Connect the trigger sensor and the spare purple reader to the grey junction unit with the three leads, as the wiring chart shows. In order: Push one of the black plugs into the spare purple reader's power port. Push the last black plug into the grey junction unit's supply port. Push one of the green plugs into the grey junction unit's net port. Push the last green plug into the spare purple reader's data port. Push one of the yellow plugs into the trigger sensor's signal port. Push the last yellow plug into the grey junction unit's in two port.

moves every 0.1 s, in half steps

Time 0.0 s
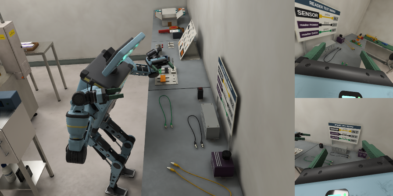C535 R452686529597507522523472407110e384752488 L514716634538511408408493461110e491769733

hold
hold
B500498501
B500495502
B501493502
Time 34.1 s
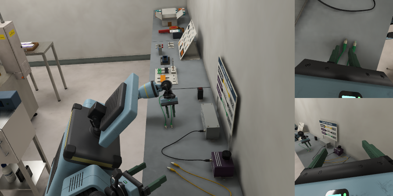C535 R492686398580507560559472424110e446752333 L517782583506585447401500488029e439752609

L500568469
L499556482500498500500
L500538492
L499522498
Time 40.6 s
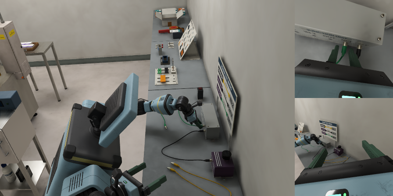C535 R491686398580507560559472424110e446752333 L562783560553585497494501400032e464757589

hold
hold
hold
L490486501500504500500
L479468499500510500500
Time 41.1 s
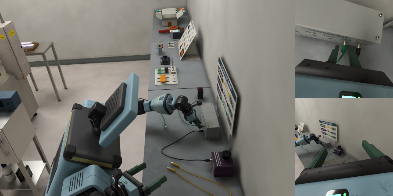C535 R492686397580507560559472424110e446752333 L561781560553585496492500400032e464757590

L469454502500522500500
L463452502500536500500
L453456509500546500500
L444464517500552500500
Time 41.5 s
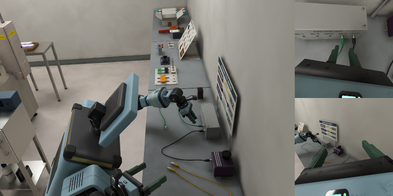C535 R492686397580507560559472424110e446752333 L552771562550585482465501406032e459753596

L436478525500552500500
L432492533500552500500
L430502539500554500500
L426506542500554500500
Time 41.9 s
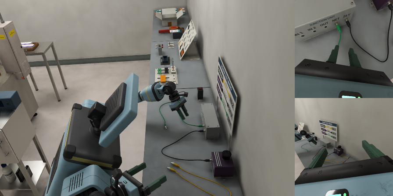C535 R492686397580507560559472424110e446752333 L537770569539585464432501427032e448751605

L425508545500552500500
L425508545500552500500
L427508544501552502500
L429508544501552502500
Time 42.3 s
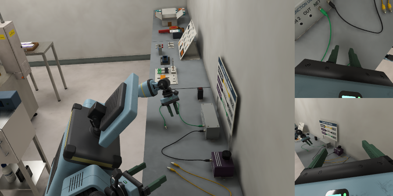C535 R492686398580507560559472424110e446752333 L521771579523585452409500458032e437750610

L436508538500546500500
L443508534500540500500
L454506529500532500500
L464504522501526502500
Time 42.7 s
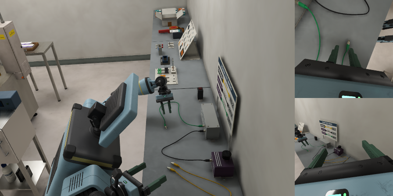C535 R492686398580507560559472424110e446752333 L510773586509584447401500484032e432748613

L477504514501518502500
L486502510500510500500
hold
hold
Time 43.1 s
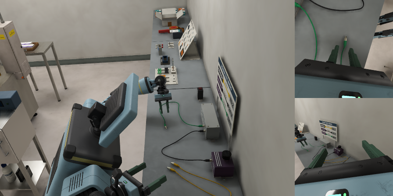C535 R492686398580507560559472424110e446752333 L507773588505584446400500491032e431748613

L499500498
hold
L499502498
L499516490
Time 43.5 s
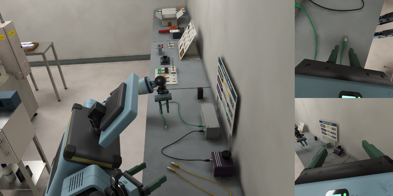C535 R492686398580507560559472424110e446752333 L507773587505584446400500490032e431748613

L500536477500496500500
L500558463502492499500
L499570457502490499500
L497568466
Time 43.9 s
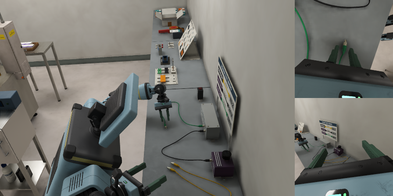C535 R492686397580507560559472424110e446752333 L507786579508585448401500485032e427751613

L499558482500496500500
L500540494
L499522498
L500508500
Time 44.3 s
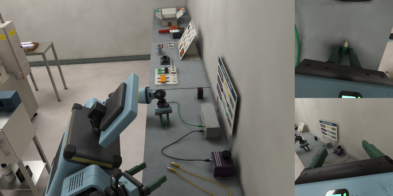C535 R492686398580507560559472424110e446752333 L507793578508585448401500484032e426753613

L500504500
hold
hold
L500504500500500500468
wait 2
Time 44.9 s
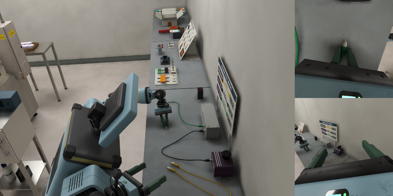C535 R491686397580507560559472424110e446752333 L506793578508585447401500484014e425753613

hold
L504504499500500500500
hold
L502504499
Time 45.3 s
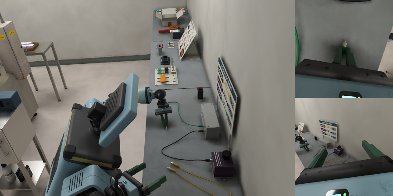C535 R491686397580507560559472424110e446752333 L507793578508585447401500485013e426754613

hold
hold
L502482499500498500500
L503458497500492500500
L509430481500478500500
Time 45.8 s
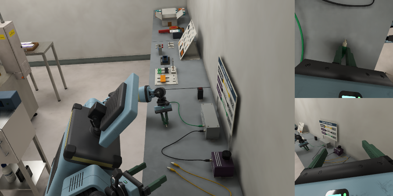C535 R492686398580507560559472424110e446752333 L507787577511585448402500480013e426752613

L516418458500466500500
L530436426500460500500
L542468400498460501500
L546490384498460501500
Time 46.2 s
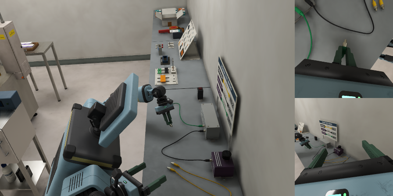C535 R492686397580507560559472424110e446752333 L514776560525585453412500453013e430752612

L545496382500460500500
L545500382499462498500e575524461
L545500382498462499500
L545500382498462501500
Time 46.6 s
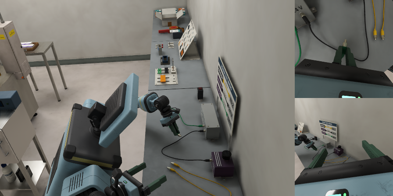C535 R492686398580507560559472424110e446752333 L524776534537584462428500430013e446757604

L543500383498462501500
L543500383500462500500
L543500383500462500500
L544500385500462500500
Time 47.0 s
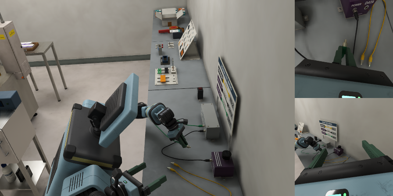C535 R492686398580507560559472424110e446752333 L533776509546585474450500413013e466761585

L542502385500462500500
L540502386500462500500
L540502388500464500500
L542506400498468501500
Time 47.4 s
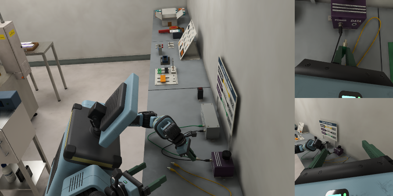C535 R492686397580507560559472424110e446752333 L542777485552585487475500403013e481760559

L540514419498470501500
L540524454500474500500
L539532483500480500500
L533526499500488500500
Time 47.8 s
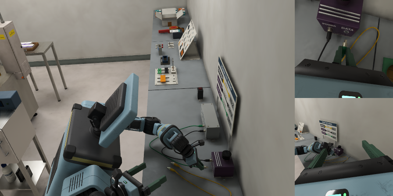C535 R492686397580507560559472424110e446752333 L550782476553585496492500400013e485758543

L523514500499494498500
hold
hold
hold
hold
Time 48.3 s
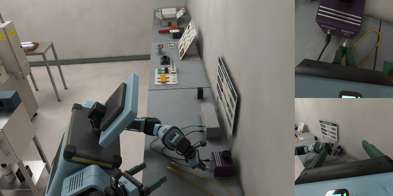C535 R492686398580507560559472424110e446752333 L552783476554584497494500400013e485758541

hold
L506502500
L511502501
L515500500
L515500500
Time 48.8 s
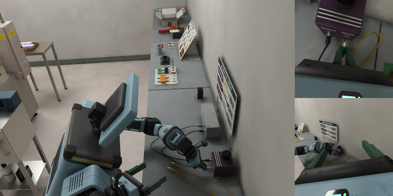C535 R492686398580507560559472424110e446752333 L554783476554584497494500400013e486758540

L514500498
L514500498
L514500498
L513500501
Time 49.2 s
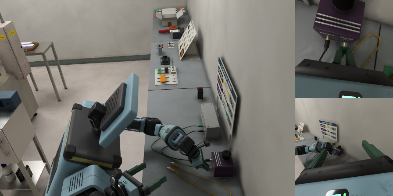C535 R492686398580507560559472424110e446752333 L557783476554584497494501400013e486757539

hold
L506500500
hold
hold
L510500499
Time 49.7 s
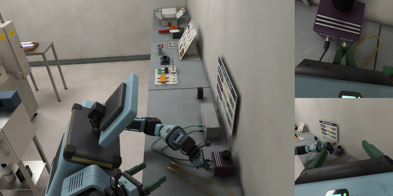C535 R491686398580507560559472424110e446752333 L558783476553585497494501400013e486756538

L515500500
L518500499
L520500499
L516500500499500498500
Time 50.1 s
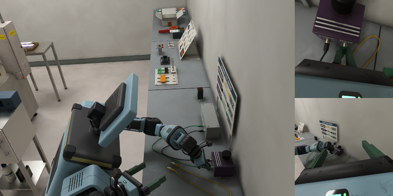C535 R491686398580507560559472424110e446752333 L559783476552585498494501400013e487755537

hold
hold
L510502499
L504502501
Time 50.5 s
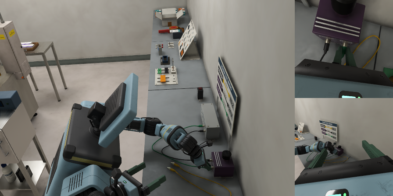C535 R491686398580507560559472424110e446752333 L559783476552585498494501400013e487755537

L502502499
L498500501
hold
hold
hold
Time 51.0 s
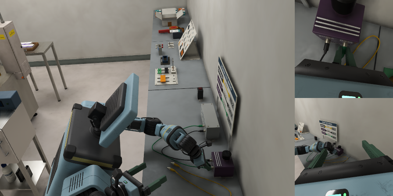C535 R492686397580507560559472424110e446752333 L559783476553584497494500400013e486756538

L498500501500500500519
hold
hold
L500500500
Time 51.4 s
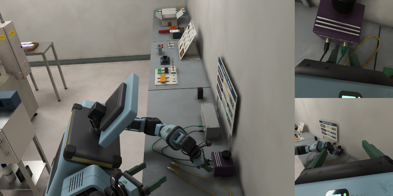C535 R492686398580507560559472424110e446752333 L559783476553584497494500400032e486756538

hold
hold
R505514517496492501497 L490480501
R510530537492482500490 L476458502500502500500
R517548557486470502500 L458434513499504498500
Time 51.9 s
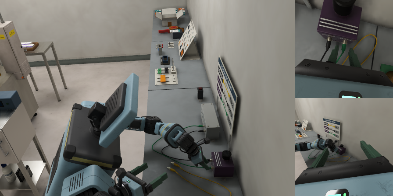C535 R493690403574510566566469431100e447753333 L555777476554584496493500400032e487755539

R522562575482460501492 L442422530499508496500e501470560
R526572588478454502500 L432426555498510494500e494472585
R524576591476452502492 L429440577500510494500e483482598
R521568579478458504500 L436458579501508496500e478478597
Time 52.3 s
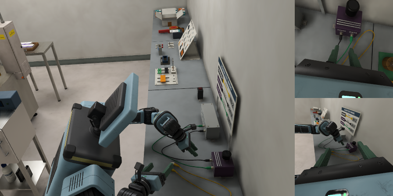C535 R498706421548524584585461463084e449755335 L541762489557582492486500401032e485750556

R520558565482466503500e506460490 L446468570499506498500e476476589
R517552556484470502492e523468500 L451474563499506498500
R519556557482468503500e568506531 L450472567499506498500
R521560565480464501500e596530557 L447472574499506498500
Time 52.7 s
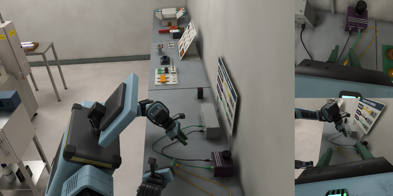C535 R502718434526536590591460490076e456751337 L530756503559580489482500402032e479747573

R524566572478462502492e599528569 L445470581499508498500
R526574580474460503500e600522581 L435464590499510496500
R527582584469456502492 L426460596499510496500
R528584588468454502500 L426456601499508496500
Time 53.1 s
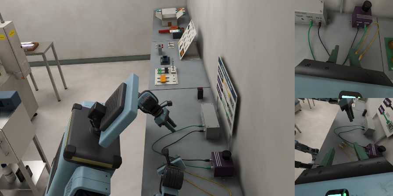C535 R508734452496554584589463527060e478756354 L516748523560578484475500403032e466745592

R530586587466454503492 L427458600499510496500
R531586585466456503500 L427458598499510496500
R531586585465458501492 L428458596499510496500e368470579
R531584585465460499500 L435462588499508496500
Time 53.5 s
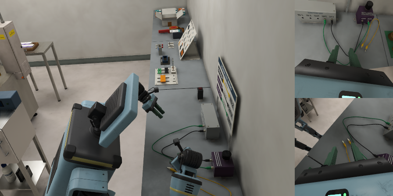C535 R514753471470573562574477563044e495756379 L501739543562576480469500405032e442741610

R532582580467462499493 L442468578499508496500
R532574572468464498500 L454474562499506496500
R529564563471470500496e524456599 L465478547499504498500
R524550550477478498500e518446576 L477486531499504498500
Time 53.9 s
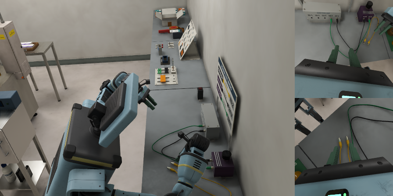C535 R520768486457584534555494583033e503749404 L492734556562575477465500406032e416733618

R520538536482484496500e509456558 L486492518
R514526523489490497500e503476543
R510516514494494500500e500490529
R506508507
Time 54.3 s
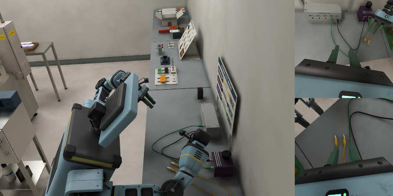C535 R522773490456586524548500588033e504743414 L491733557563574476464500407032e409730618

hold
hold
R490516503499504498494
R479536508500506500500
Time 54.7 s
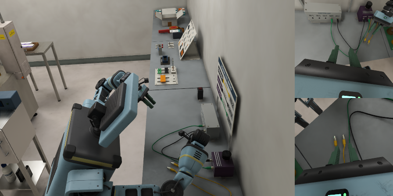C535 R521775491457587525550500587027e504743414 L491733557563574476464500407032e409730619

R470558510500508500500
R466570511500510500500
R473568509
R485556506
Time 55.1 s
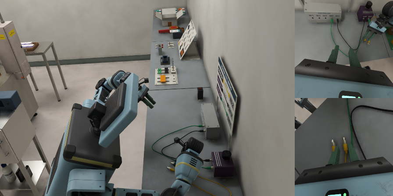C535 R515789493458587527554500584027e502752411 L491733557563574476464500407032e409730619

R495536503500502500500
R498520501
R500508500
hold
R500504500
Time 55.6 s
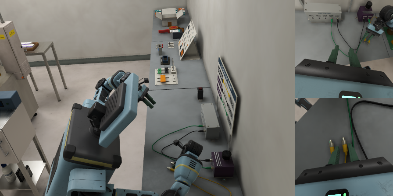C535 R515793493458587527555500584027e501755410 L491733557563574476464500407032e409730619

hold
R500504500500500500473
hold
hold
hold
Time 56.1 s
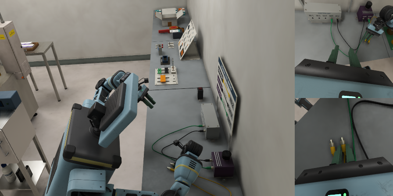C535 R514793493458587527554500584013e501755410 L491733557563574476464500407032e409730618

L501500502
hold
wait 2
R501486502502504499500
R501470504502512499500
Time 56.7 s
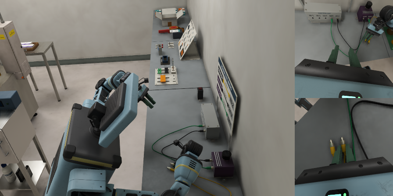C535 R515792493458587528555500583013e501755410 L491733557563574476464500407032e409729619

R504456501500526500500
R508454498500540500500
R514452496500550500500
R519454493501554502500
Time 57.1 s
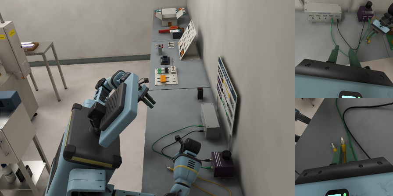C535 R516782493468587538576499565013e502752404 L491733557563574476464500407032e409729619

R524458487501556502500
R528466482500556500500
R533470477500556500500
R538474471500556500500
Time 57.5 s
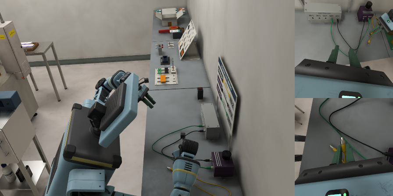C535 R522775489486587548596499529013e502749395 L491733557563574476464500407032e409729619

R543478468500556500500
R545482465500556500500
R543486466500552500500
R539488467500544500500
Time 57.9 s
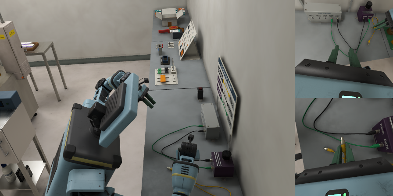C535 R532770482507587550599499488013e500747387 L491733557563574476464500407032e409729619

R532490473500536500500
R523492479500528500500
R515494488500520500500
R510496491500512500500
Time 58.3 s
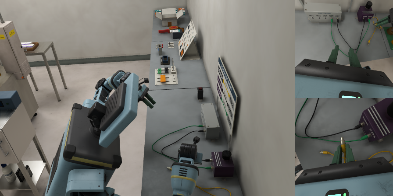C535 R537769477517586547594499467013e499746384 L491733557563574476464500407032e409729619

hold
R502500499
hold
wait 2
B500501500
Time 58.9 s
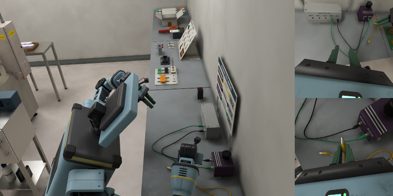C535 R538768477518586547594499465013e499746383 L491733557563574476464500407032e409729619

B500502500
R500500500 B500504500
B501506500
B501508500
